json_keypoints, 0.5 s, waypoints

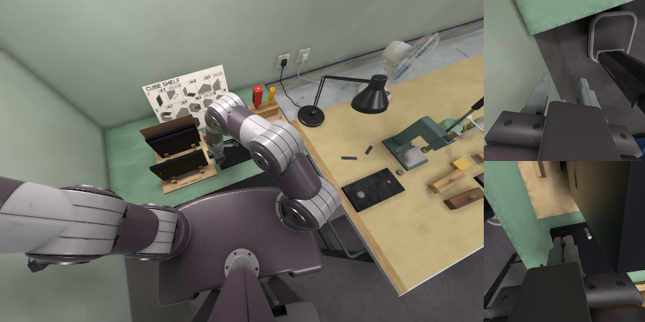R 404 35 869, 1 0 -100, 98 19 1, 6. L 124 435 1124, -1 0 -100, -26 -96 0, 45. Base. Camera 0 -8 1713, 41 -8 -91, -18 -98 0
{"right": {"points": [402.5, 34.5, 989.0, 390.7, 32.1, 868.9, 416.4, 37.2, 869.1]}, "left": {"points": [124.8, 434.7, 1244.3, 115.5, 403.5, 1124.2, 132.8, 466.7, 1124.3]}, "base": [0.0, 0.0, 0.000]}

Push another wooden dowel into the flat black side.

{"right": {"points": [403.2, 34.5, 958.8, 393.8, 32.5, 838.8, 413.6, 36.6, 838.8]}, "left": {"points": [125.0, 434.5, 1244.3, 115.6, 403.3, 1124.2, 132.9, 466.5, 1124.4]}, "base": [0.0, -0.1, 0.000]}
